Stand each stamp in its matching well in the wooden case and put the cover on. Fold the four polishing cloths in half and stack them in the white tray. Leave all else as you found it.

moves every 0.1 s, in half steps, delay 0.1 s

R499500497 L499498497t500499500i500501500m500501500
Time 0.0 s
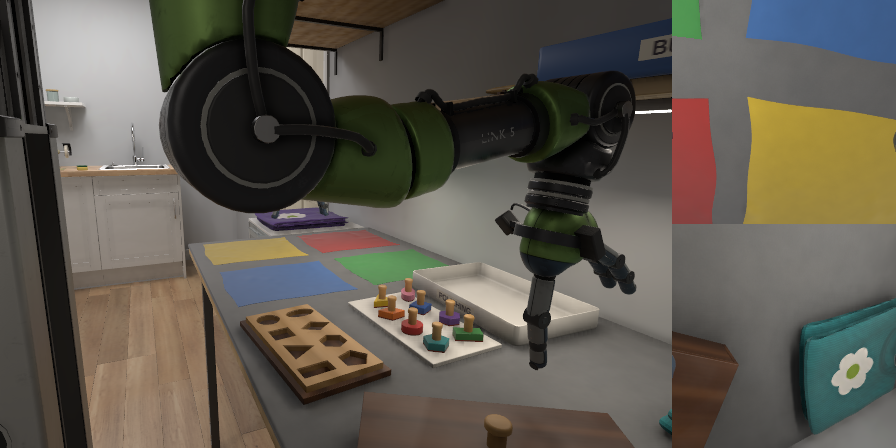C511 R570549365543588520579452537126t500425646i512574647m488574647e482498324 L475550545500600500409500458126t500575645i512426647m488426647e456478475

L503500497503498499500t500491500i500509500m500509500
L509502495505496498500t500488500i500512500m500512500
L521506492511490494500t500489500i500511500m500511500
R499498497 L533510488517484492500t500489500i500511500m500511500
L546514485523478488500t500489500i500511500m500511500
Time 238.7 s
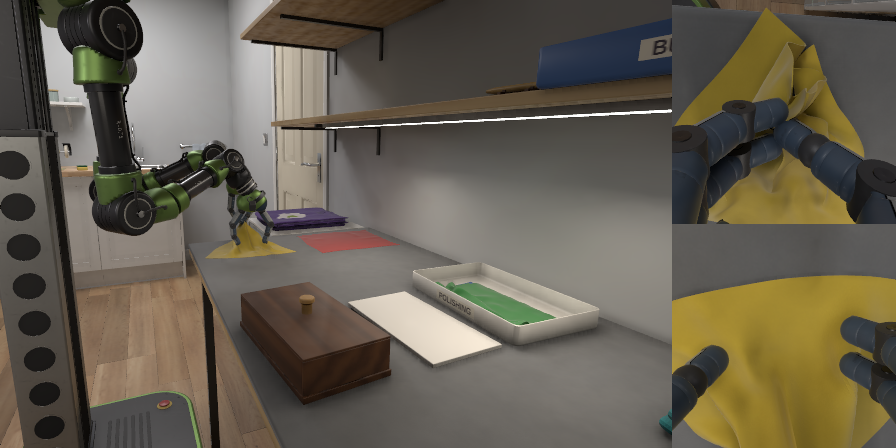C511 R436574561496600499405496469066t500458646i512541647m488540646e380540484 L422566596504600502592495539000t500503644i512494646m488493645e323540580

R497506497501496498500 L499504497
R496508498501496498500
R498508499 L498502499500502500500
R498510499501498498500 L498502499
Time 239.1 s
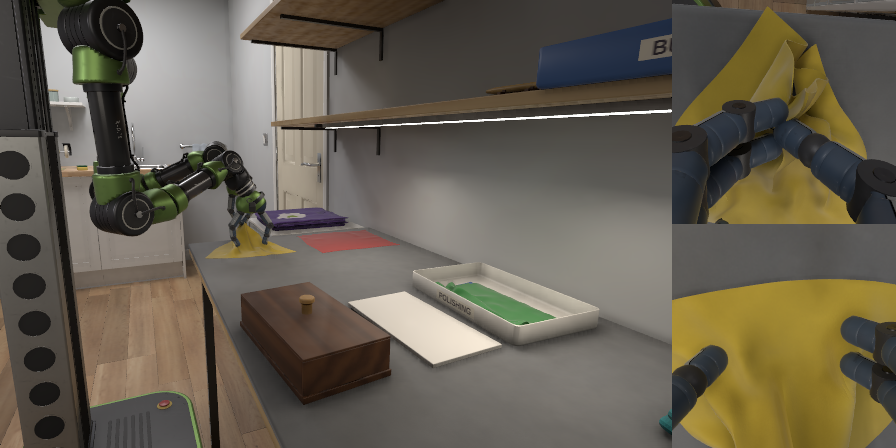C511 R435575561497600499406497467066t500458646i512541647m488541646e379540483 L422567596504600501592496539000t500503644i512494646m488493645e323540580

R498512499
R498514499500498500500
R498514499
R498516499
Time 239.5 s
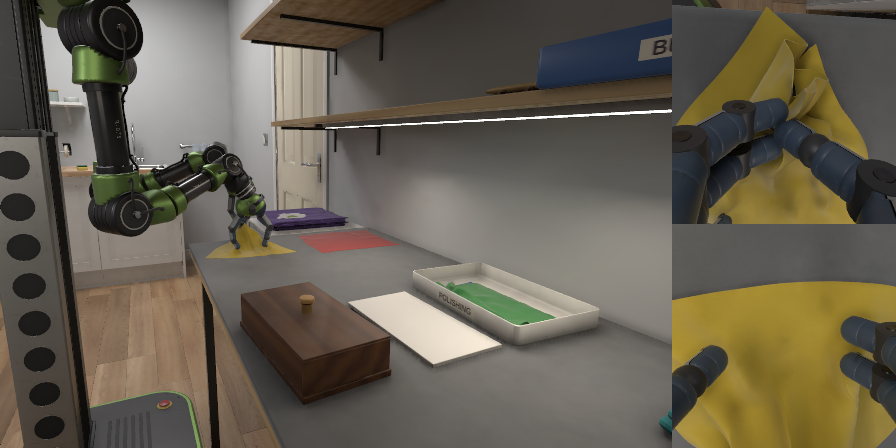C511 R435578561497600499406497466066t500458646i512541647m488541646e379540482 L422567596504600501592496538000t500503644i512494646m488493645e323540580

R498516499
R498514499
R499512497
R499508497
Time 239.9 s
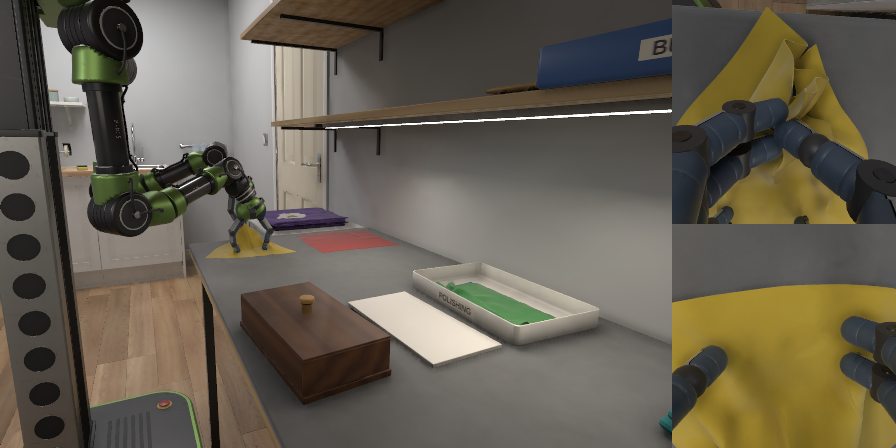C511 R435580561497600499406497466066t500458646i512541647m488541646e379540482 L422567596503600501592496538000t500503644i512494646m488493645e323540580

R499506497
R498502499
hold
hold
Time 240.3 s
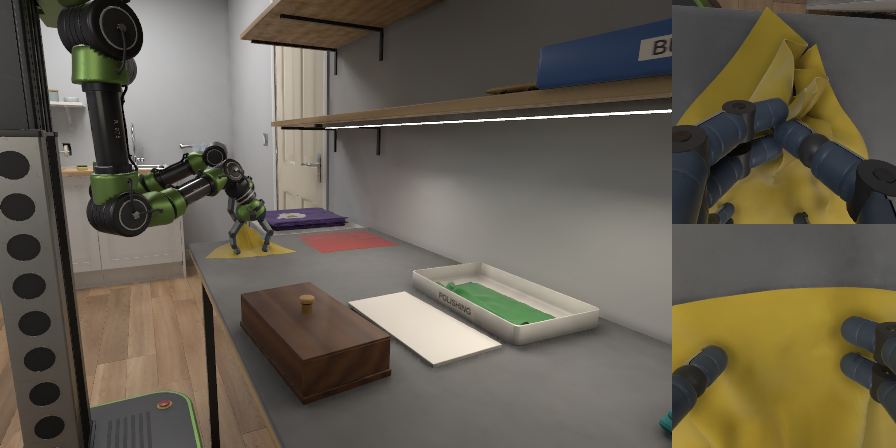C511 R435581561497600499406497466066t500458646i512541647m488541646e378540482 L422567596503600501592496538000t500503644i512494646m488493645e323540580

hold
R498500499
R498502499
R498506499
R498506499
R499506497
hold
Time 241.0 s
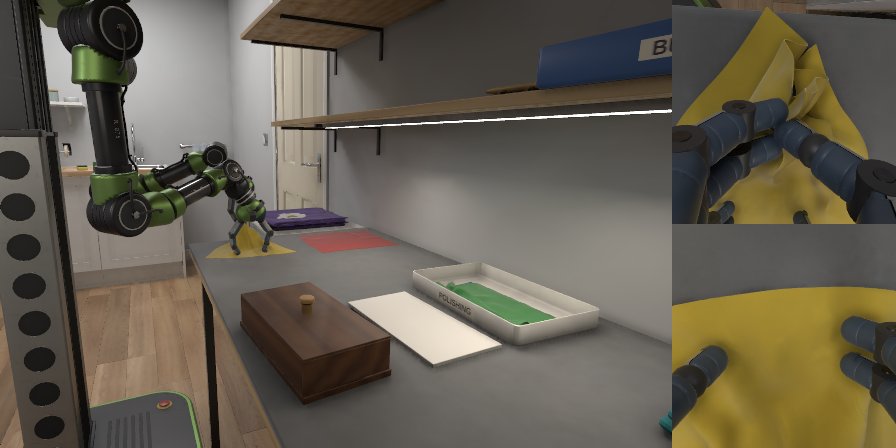C511 R435582561498600499406497466066t500458646i512541647m488541646e378540482 L422567596504600501592496538000t500503644i512494646m488493645e323540580

R498506499500500500500
hold
R498504499
hold
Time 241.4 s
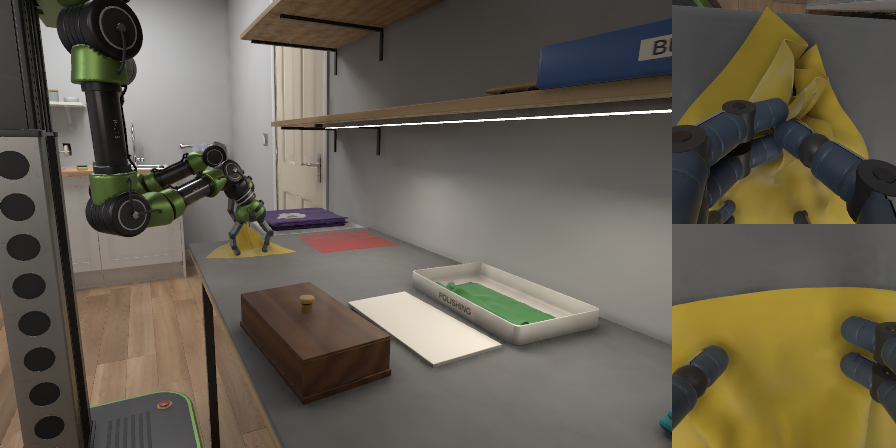C511 R435582561499600499406498466065t500458645i512541647m488541646e378540481 L422567596504600501592496538000t500503644i512494646m488493645e323540580

hold
hold
R496504498501500498500
hold
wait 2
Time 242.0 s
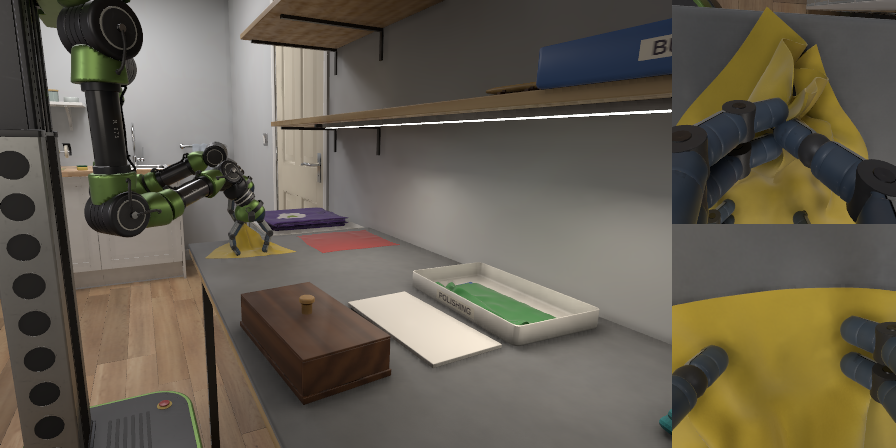C511 R435582561499600500406499466066t500458645i512540646m488541646e378540481 L422567596503600501592496538000t500503644i512494646m488493645e323540580

Rt500499500
Ri500501500
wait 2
Rt500505500i500495500m500495500
hold
Rm500495500
Rt500505500i500495500m500495500
R499502497t500505500i500495500m500495500
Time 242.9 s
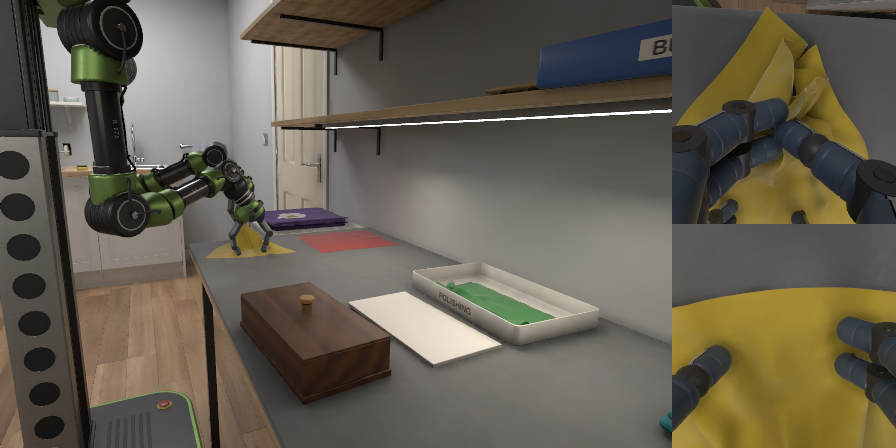C511 R435582561500600500406499466060t500460645i512538646m488537646e378540481 L422567596503600501592496538000t500503644i512494646m488493645e323540580

Rt500505500i500495500m500495500
Rt500505500i500495500m500495500
Rt500505500i500495500m500495500
R496504498t500505500i500495500m500495500
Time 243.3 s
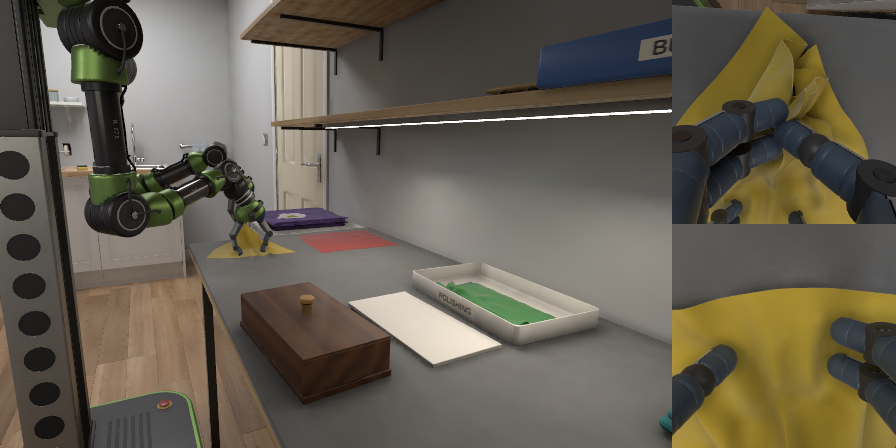C511 R435582561500600500406500466051t500465645i512534647m488532647e378540481 L422567596503600501592496538000t500503644i512494646m488493645e323540580

Rt500505500i500495500m500495500
Rt500505500i500495500m500495500
R498502499t500505500i500495500m500495500
Rt500505500i500495500m500495500
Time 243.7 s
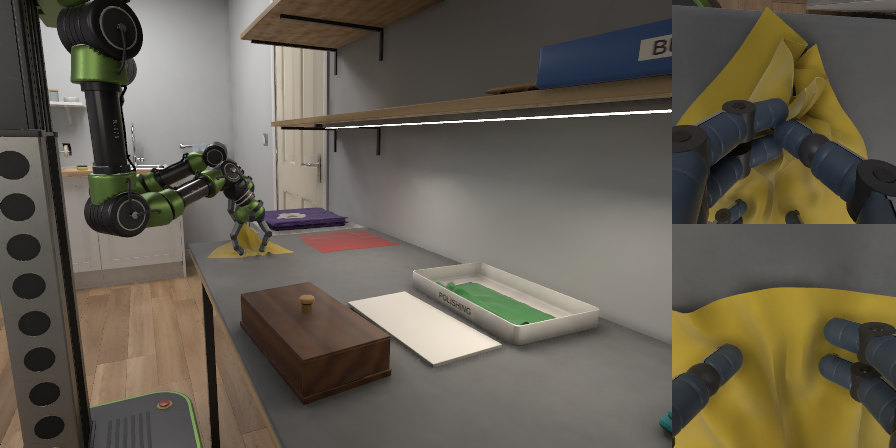C511 R435582561500600500406500466043t500468646i512530647m488526647e378540481 L422567596504600501592496538000t500503644i512494646m488493645e323540580

R498504499t500505500i500495500m500495500
Rt500505500i500495500m500495500
Rt500505500i500495500m500495500
Rt500505500i500495500m500495500
